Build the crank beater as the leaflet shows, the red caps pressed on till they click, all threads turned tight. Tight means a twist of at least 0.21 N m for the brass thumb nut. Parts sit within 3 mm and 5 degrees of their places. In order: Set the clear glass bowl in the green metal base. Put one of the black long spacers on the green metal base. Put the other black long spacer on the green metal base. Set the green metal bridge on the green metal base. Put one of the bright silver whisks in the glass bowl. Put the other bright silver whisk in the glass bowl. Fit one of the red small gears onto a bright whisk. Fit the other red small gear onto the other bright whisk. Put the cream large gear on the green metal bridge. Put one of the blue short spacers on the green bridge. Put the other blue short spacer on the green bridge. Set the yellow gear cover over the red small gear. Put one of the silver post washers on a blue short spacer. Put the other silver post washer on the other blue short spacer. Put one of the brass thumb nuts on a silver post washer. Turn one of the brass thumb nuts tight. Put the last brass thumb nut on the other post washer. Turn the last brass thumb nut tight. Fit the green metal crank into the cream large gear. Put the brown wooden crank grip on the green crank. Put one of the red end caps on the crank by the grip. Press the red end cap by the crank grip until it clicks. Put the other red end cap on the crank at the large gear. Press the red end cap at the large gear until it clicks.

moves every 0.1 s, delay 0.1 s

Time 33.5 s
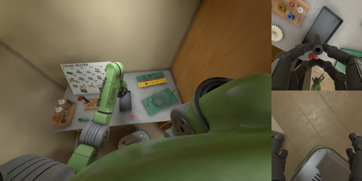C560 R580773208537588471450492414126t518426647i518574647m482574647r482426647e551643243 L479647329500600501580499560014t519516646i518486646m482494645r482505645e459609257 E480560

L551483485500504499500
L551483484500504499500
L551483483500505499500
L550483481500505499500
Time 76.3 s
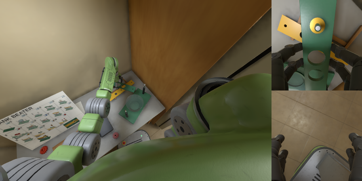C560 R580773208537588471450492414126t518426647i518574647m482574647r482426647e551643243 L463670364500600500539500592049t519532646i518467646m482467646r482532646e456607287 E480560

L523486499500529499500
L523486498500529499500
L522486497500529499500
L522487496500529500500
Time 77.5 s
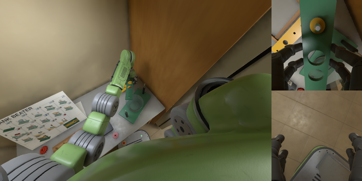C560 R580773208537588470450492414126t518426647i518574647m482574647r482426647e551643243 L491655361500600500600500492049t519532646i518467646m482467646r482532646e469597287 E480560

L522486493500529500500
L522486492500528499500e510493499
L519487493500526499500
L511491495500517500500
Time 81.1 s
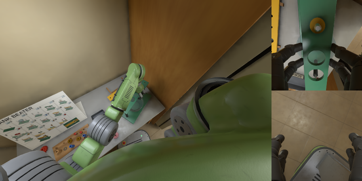C560 R580773208537588471450492414126t518426647i518574647m482574647r482426647e551643243 L504651330501600500584499445049t519532646i518467646m482467646r482532646e469602262 E480560

hold
L499501499
L499504499500500501500
L499506499
L499506499
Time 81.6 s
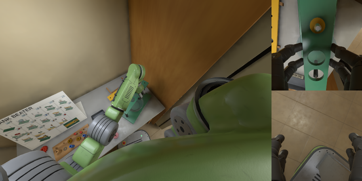C560 R580773208537588471450492414126t518426647i518574647m482574647r482426647e551643243 L504652330500600500584500445049t519532646i518467646m482467646r482532646e469602262 E480560

hold
hold
hold
hold
L499504499
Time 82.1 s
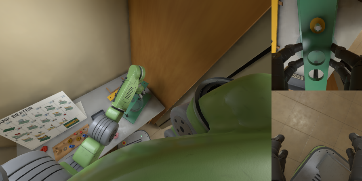C560 R580773208537588471450492414126t518426647i518574647m482574647r482426647e551643243 L504654330500600500583500445049t519532646i518467646m482467646r482532646e469603262 E480560

L499510499
L499514499
L499513500
L499508500
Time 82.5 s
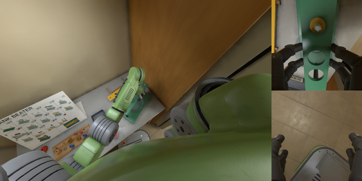C560 R580773208537588471450492414126t518426647i518574647m482574647r482426647e551643243 L504658330500600500583500445049t519532646i518467646m482467646r482532646e468605262 E480560

hold
hold
L498498500
L497496501
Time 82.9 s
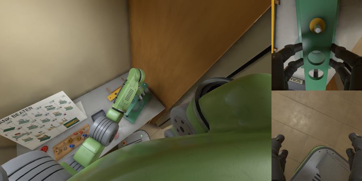C560 R580773208537588471450492414126t518426647i518574647m482574647r482426647e551643243 L504660330501600501583500445049t519532646i518467646m482467646r482532646e468606262 E480560

L497496500
L497497499
L498498498
L499499497
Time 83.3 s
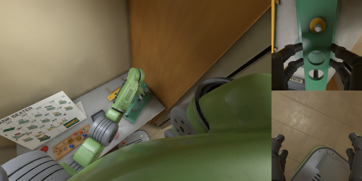C560 R580773208537588471450492414126t518426647i518574647m482574647r482426647e550643243 L503659330500600501583500445049t519532646i518467646m482467646r482532646e468606261 E480560

L501499498
L502499499
L502498500
L501497502
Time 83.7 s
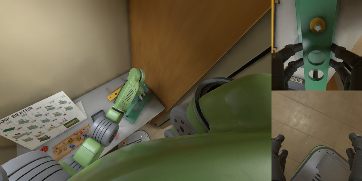C560 R580773208537588471450492414126t518426647i518574647m482574647r482426647e551643243 L504659329500600500583500445049t519532646i518467646m482467646r482532646e469606261 E480560

L499498502
L498498502
L497498502
L497498501
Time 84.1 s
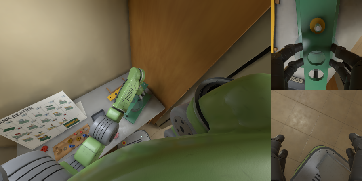C560 R580773208537588471450492414126t518426647i518574647m482574647r482426647e551643243 L504659330500600500584500445049t519532646i518467646m482467646r482532646e469606262 E480560

L498499500
L499500499
hold
L499500499
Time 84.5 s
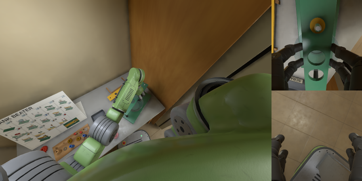C560 R580773208537588471450492414126t518426647i518574647m482574647r482426647e551643243 L503660330500600500583500445049t519532646i518467646m482467646r482532646e468606262 E480560

hold
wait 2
L499507499
L499515499
L499520499
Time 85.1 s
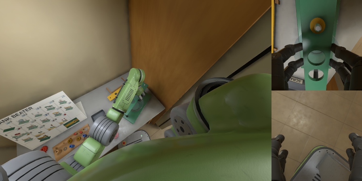C560 R580773208537588471450492414126t518426647i518574647m482574647r482426647e551643243 L504661330500600500583500445049t519532646i518467646m482467646r482532646e468606262 E480560

L499518500
L499516500
L499511499
L499505499t500471490m501540485
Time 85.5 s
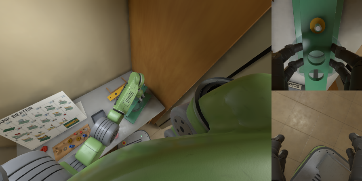C560 R580773208537588471450492414126t518426647i518574647m482574647r482426647e551643243 L504669330500600500583500445049t519532646i518467646m482467646r482532646e468610261 E480560

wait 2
L499501499t500485496i500522495m500522495r500478495
Lt499500500i500501500m500501500r500499500
Lt500501500i500499500m500499500r500501500
Lt500501500i500499500m500499500r500501500
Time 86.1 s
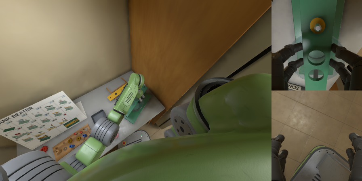C560 R580773208537588471450492414126t518426647i518574647m482574647r482426647e551643243 L504670330500600500583500445052t518534646i518466647m482466647r482534647e468611261 E480560

Lt500501500i500499500m500499500r500501500
Lt500502500i500498500m500498500r500502500
Lt500507500i500494500m500494500r500507500
Lt500506500r500506500
